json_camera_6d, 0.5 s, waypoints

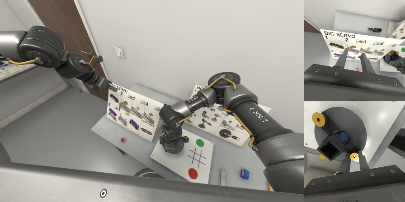R 85 267 610, -1 65 76, 9 76 -64, 24. L -214 -69 542, 28 24 93, 82 44 -37, 40. Base. Head 5 50. Camera 726, 0 -64 -77
{"right": {"position": [0.085, 0.267, 0.610], "rotation": [0.996, -0.061, 0.065, 0.089, 0.760, -0.644], "gripper": 0.024}, "left": {"position": [-0.214, -0.069, 0.542], "rotation": [0.495, -0.866, 0.075, 0.821, 0.438, -0.366], "gripper": 0.040}, "base": [0.000, 0.000, 0.000], "head": [0.089, 0.873]}

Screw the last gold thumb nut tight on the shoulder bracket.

{"right": {"position": [0.084, 0.266, 0.611], "rotation": [1.000, -0.006, 0.020, 0.018, 0.760, -0.650], "gripper": 0.034}, "left": {"position": [-0.213, -0.069, 0.542], "rotation": [0.495, -0.866, 0.075, 0.821, 0.438, -0.366], "gripper": 0.040}, "base": [0.000, 0.000, 0.000], "head": [0.089, 0.873]}
